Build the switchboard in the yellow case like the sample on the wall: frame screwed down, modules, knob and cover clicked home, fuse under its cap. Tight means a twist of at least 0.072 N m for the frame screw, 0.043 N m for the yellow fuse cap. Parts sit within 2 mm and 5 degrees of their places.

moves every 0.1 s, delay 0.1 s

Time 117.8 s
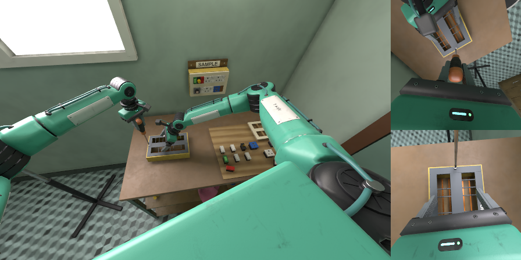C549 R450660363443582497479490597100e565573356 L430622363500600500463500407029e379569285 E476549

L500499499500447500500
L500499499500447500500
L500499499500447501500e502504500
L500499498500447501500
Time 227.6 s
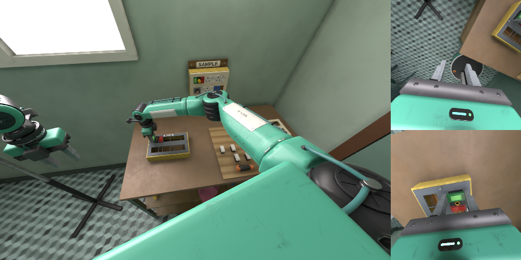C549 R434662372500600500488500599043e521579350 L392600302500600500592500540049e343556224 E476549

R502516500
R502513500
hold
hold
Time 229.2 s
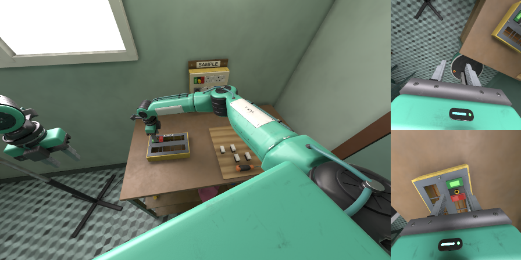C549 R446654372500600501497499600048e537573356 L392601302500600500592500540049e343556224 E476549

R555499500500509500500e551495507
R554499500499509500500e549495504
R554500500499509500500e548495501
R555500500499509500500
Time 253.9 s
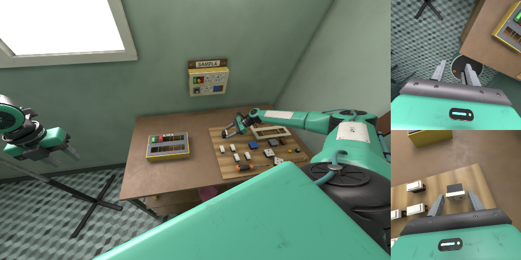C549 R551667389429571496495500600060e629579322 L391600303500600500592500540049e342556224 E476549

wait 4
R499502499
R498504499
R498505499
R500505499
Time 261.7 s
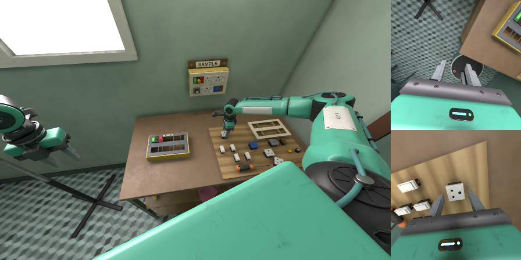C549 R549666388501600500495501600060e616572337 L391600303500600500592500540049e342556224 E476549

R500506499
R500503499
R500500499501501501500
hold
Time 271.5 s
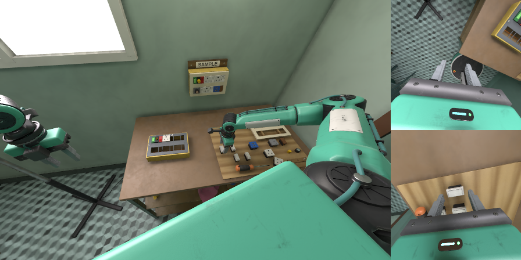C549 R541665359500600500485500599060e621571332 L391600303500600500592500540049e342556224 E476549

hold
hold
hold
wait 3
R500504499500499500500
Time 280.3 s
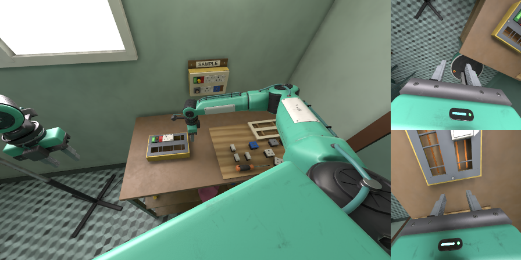C549 R500653370500600500487500599051e588573352 L391600302500600500592500540049e342556224 E476549

R554499491
R553500491
R553500491e542491477
R552500491500499500500e540489475
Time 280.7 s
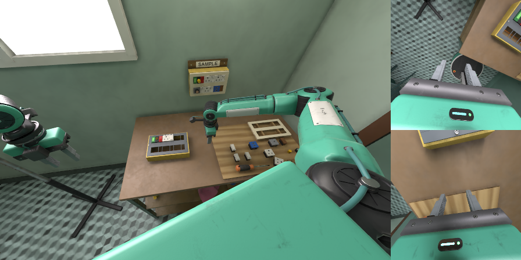C549 R521653366500600500487500599051e604571345 L391600302500600500592500540049e342556224 E476549

R553499491
R553500491
R553500491
R553499491
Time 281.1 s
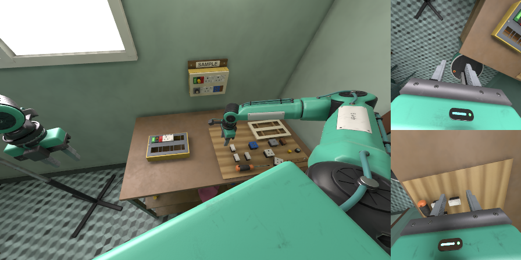C549 R544654363500600500486500599051e623566331 L391600303500600500592500540049e342556224 E476549

R553499491
R552500491
R552500491499499500500
R552499491
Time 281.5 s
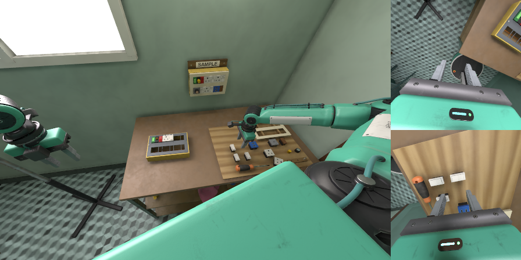C549 R568654359500600500486500599051e638562315 L391600303500600500592500540049e342556224 E476549

R552499491
R552499491
R553499490e516491466
R551502490
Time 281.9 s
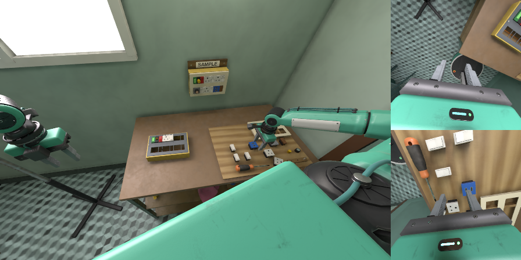C549 R595654355500600500485500599051e649554294 L391600303500600500592500540049e342556224 E476549

R544512492
R535523494
R521524497
R508519498
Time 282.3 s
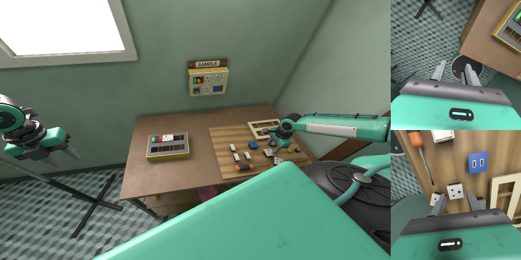C549 R610661353500600499485500599051e650552288 L391600303500600500592500540049e342556225 E476549

R501510499
hold
hold
hold
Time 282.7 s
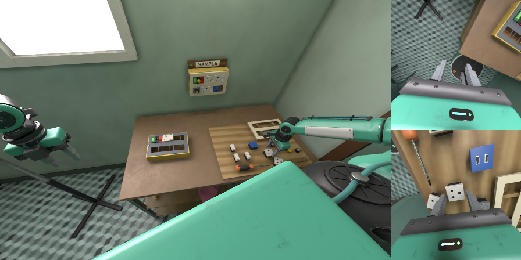C549 R610665353500600500485500599051e650553290 L391600303500600500592500540049e342556224 E476549

R500499499
hold
R499499499
R498499498
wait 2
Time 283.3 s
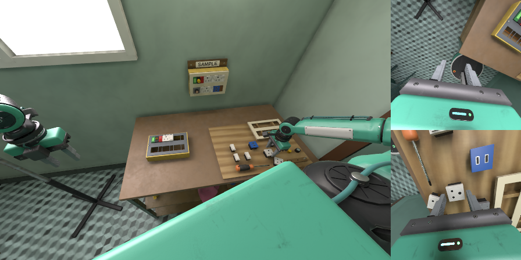C549 R610665353500600500485500599051e650553290 L391600303500600500592500540049e342556224 E476549

hold
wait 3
R500503499
R501507500500499500500
R500507500
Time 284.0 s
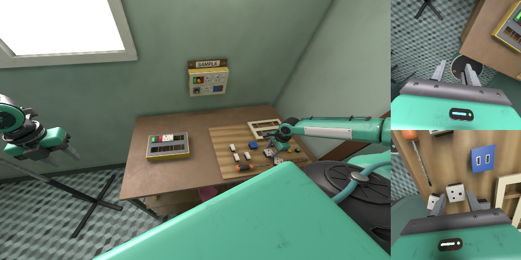C549 R610667353500600499485501599051e649553292 L391600303500600500592500540049e342556224 E476549

R500506499
R500503499
hold
hold
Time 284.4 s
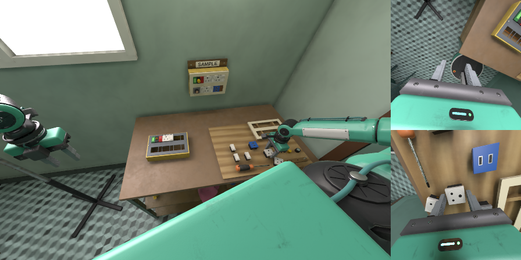C549 R610669353500600499485501599051e649554293 L391600303500600500592500540049e342556224 E476549

R500499499501500500460
R500499499501500500460
R500499499500500500460
R499499499500500500490
R499499499500500500490
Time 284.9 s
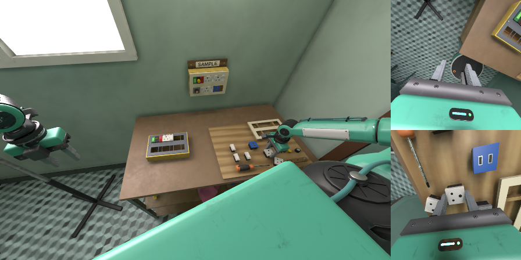C549 R610669353500600500484500599043e649554293 L391600303500600500592500540049e342556224 E476549

R500499499500500500490
hold
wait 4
R499489499
R499478499
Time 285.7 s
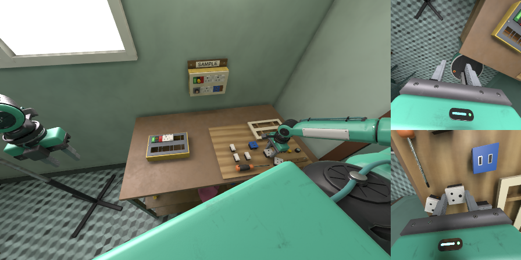C549 R610668353500600500485500599043e649554293 L391600303500600500592500540049e342556224 E476549

R494466499
R486461500e504499487
R471469503
R457483507500501500500
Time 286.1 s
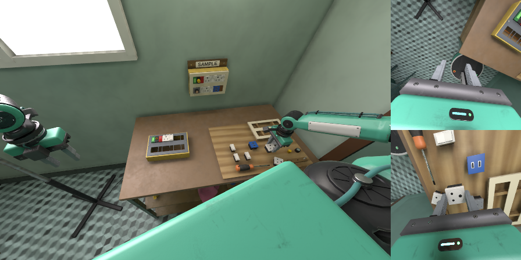C549 R603652354500600500485500599043e650552288 L391600303500600500592500540049e342556225 E476549

R451493508
R450498508
R449499508
R449499507
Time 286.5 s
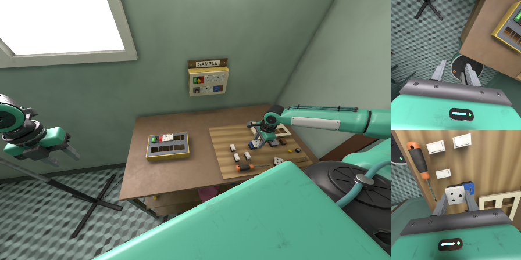C549 R581651358500600500485500599043e645557302 L391600303500600500592500540049e342556224 E476549

R450499507
R449498508e475509541
R449499508
R449498508
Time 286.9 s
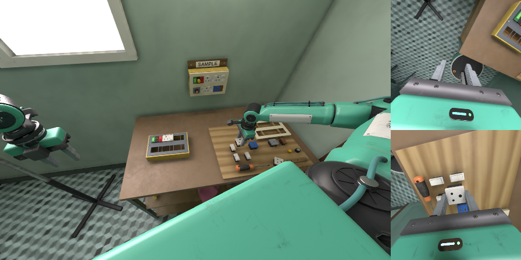C549 R561651361500600500485500599043e637561315 L391600303500600500592500540049e342556224 E476549

R449499507500501500500
R449498507
R449499507
R450499508
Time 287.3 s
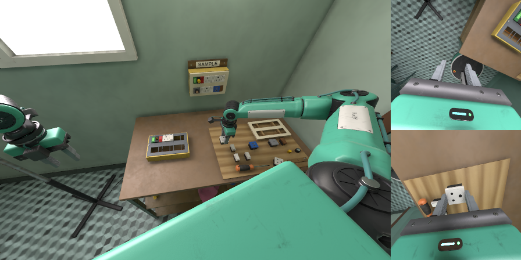C549 R539651365500600500486500599043e623566331 L391600303500600500592500540049e342556224 E476549

R450499508e458507530
R450498507e456505528
R450498508
R450499508
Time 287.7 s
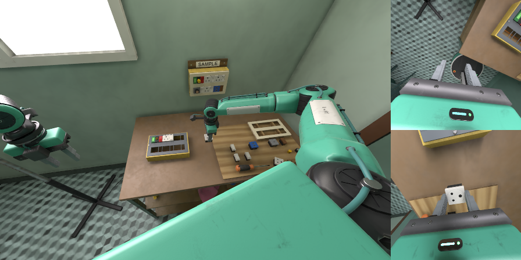C549 R516651368500600500486500599043e605569345 L391600303500600500592500540049e342556224 E476549

R450499507500501500500
R450499507
R450499508e451504514
R451499508501500501500e452503511
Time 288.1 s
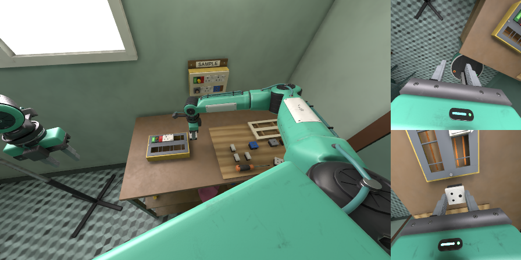C549 R491651373501600499487501599043e579573355 L391600302500600500592500540049e342556224 E476549

R453499507e452505508
R457501506e455506505
R469505505
R483507503
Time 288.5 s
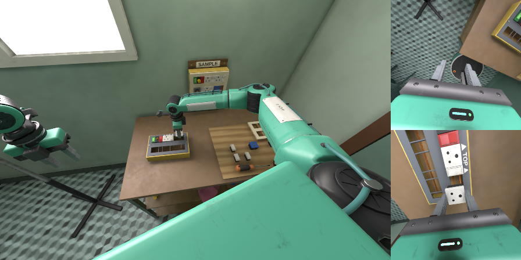C549 R473652376500600500487501599043e564574357 L392600302500600500592500540049e343556224 E476549

R494505501
hold
R501499499
hold
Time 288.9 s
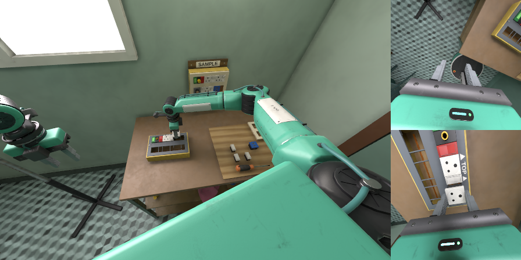C549 R470654376500600500487500599043e559576357 L392600302500600500592500540049e342556224 E476549

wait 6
R502499500
R503499500
R502499499
hold
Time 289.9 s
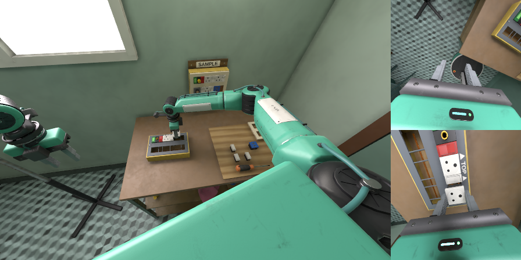C549 R471654376500600500487500599043e559576357 L392600302500600500592500540049e342556224 E476549

hold
hold
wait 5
R501504499
R501510499500501500500
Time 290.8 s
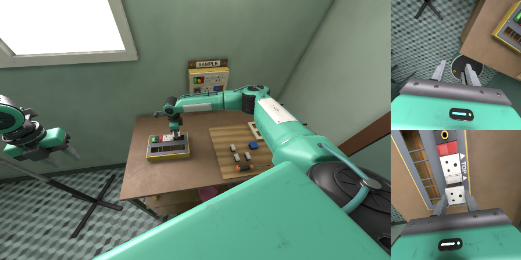C549 R471655376500600500487500599043e559576357 L392600302500600500592500540049e342556224 E476549

R501513500
R501513500
R501515499
R501517499
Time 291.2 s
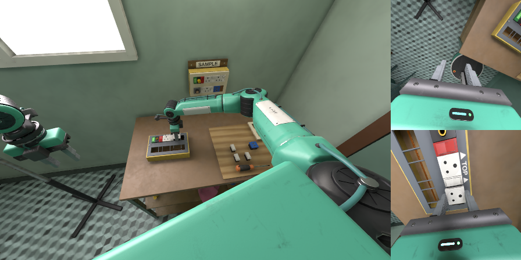C549 R471662376500600500488500599043e558580356 L391600302500600500592500540049e342556224 E476549

R501514500
R501513499
R501514499
hold
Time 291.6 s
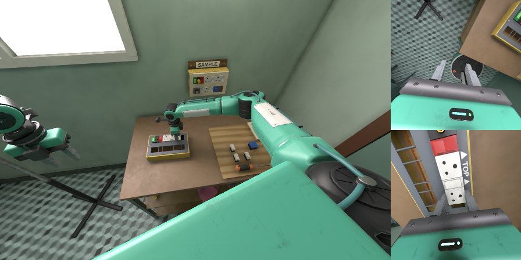C549 R470664377500600500488500599043e557582357 L391600303500600500592500540049e342556225 E476549

hold
hold
R501508499
R501502499500500500510
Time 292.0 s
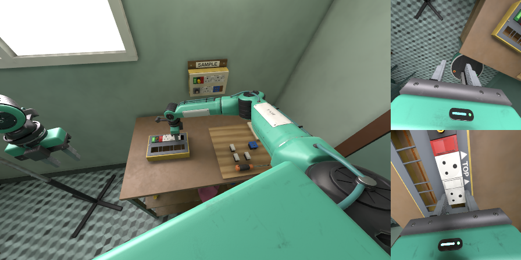C549 R470664377500600500488500599043e557582357 L391600303500600500592500540049e342557225 E476549

R501501499500500500508
Re498497501
hold
R501498499
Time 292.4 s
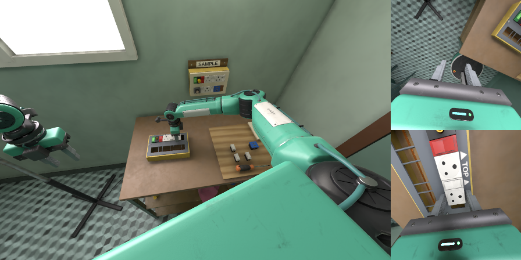C549 R471663376500600500488500599051e557580356 L391600302500600500592500540049e342556224 E476549

R502490499
R506481498500500500509
R518476493
R532477488500499500500
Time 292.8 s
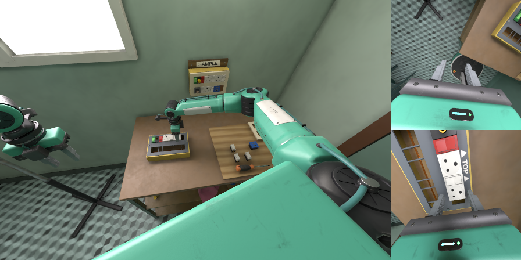C549 R473658376500600500488500599060e559578356 L392600302500600500592500540049e343556224 E476549

R542485486
R547495484
R549500483e546495490
R549500483e545493488
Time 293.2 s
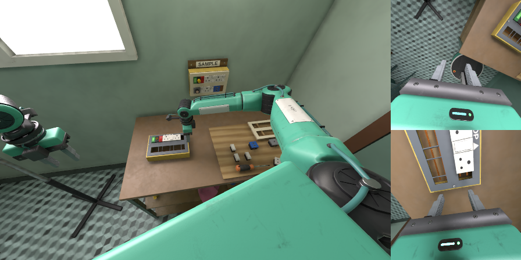C549 R494654368500600500487500599060e583574353 L391600302500600500592500540049e342556224 E476549

R548499483e543493486
R548500482499499500500
R548500482
R548500482
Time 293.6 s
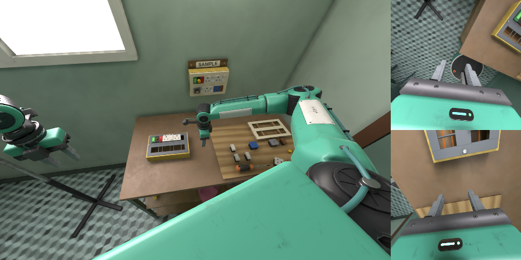C549 R515654361500600500486500599060e603571345 L391600302500600500592500540049e342556224 E476549

R548500483
R548500482500499499500
R548499482
R548499483
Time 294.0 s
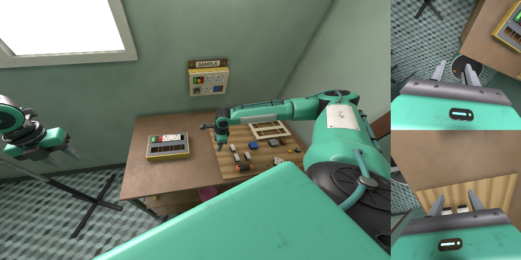C549 R536654353500600500485500599060e622568333 L391600303500600500592500540049e342556224 E476549

R548501483
R546504483
R538514486
R530524489
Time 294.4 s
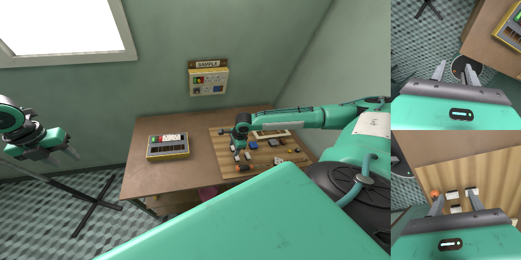C549 R554655347500600500485500599060e633564320 L391600303500600500592500540049e342556224 E476549

R517524494
R506518497
R501510498
hold
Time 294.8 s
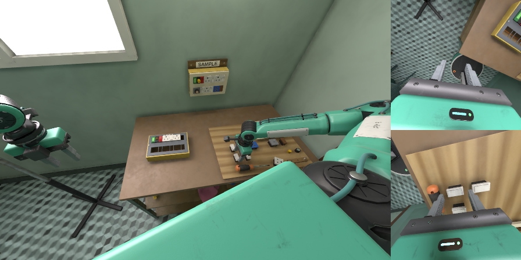C549 R561665345500600500485500599060e636565316 L391600303500600500592500540049e342556224 E476549

hold
hold
hold
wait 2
R499499499
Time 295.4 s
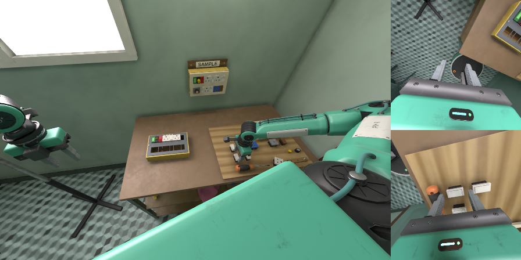C549 R560665345501600500485500599060e636565316 L391600303500600500592500540049e342556224 E476549

hold
hold
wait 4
R500504499500499500500
R501508499
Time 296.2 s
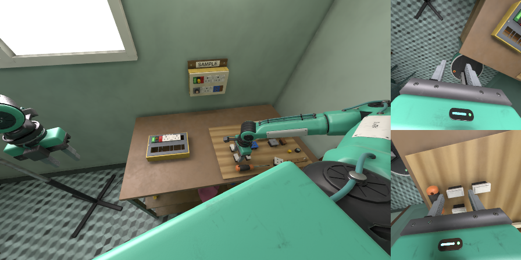C549 R560665345500600500485500599060e636565317 L391600303500600500592500540049e342556224 E476549

R501508499
R501506499
R500503499
hold
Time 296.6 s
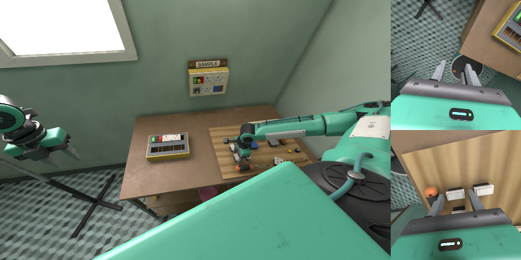C549 R560669345501600500485500599060e635566318 L391600303500600500592500540049e342556224 E476549

hold
R500499499500500500460
R500499499500500500460
R500499499500500500460
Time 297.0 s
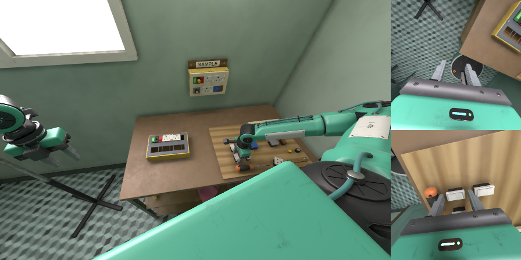C549 R560669345501600500485501599044e635566318 L391600303500600500592500540049e342556224 E476549

R500499499500500500490
R500499499500500500490
R500499499501500500490
hold
hold
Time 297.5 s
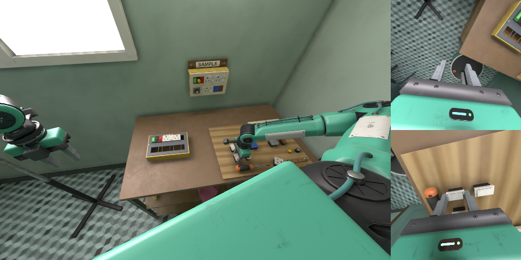C549 R560669345501600500485500599043e635566318 L391600303500600500592500540049e342556224 E476549

hold
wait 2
R500489499
R499478500
R494466502
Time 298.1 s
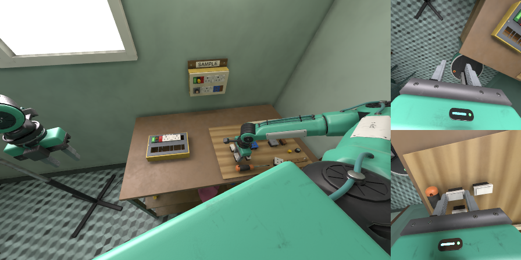C549 R560666345500600500485500599043e636566317 L391600303500600500592500540049e342556224 E476549

R486460504e498491504
R472470510
R459484516499501500500
R452494519
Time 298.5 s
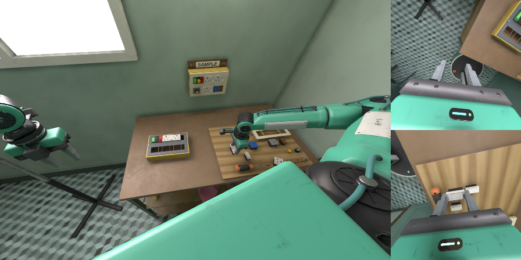C549 R548652350501600500485501599043e631564324 L391600303500600500592500540049e342556225 E476549

R450497520
R451499518
R452499518501501501500
R451499518e455506531
